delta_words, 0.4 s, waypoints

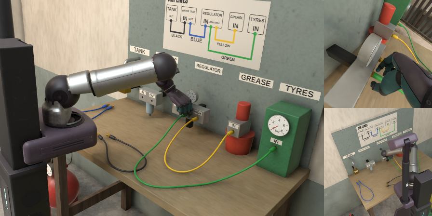R 139 568 1400, 18 96 23, 79 0 -61, 16, tips 15 25 124, 15 69 125, 6 43 73, -10 41 65, -22 40 58. Base. Camera 684, 2 36 93, 100 -6 0

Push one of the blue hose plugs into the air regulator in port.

R left 10 up 20 near 5 open 1t500499500i500500500m500500500r500500501l501499502 B500500500
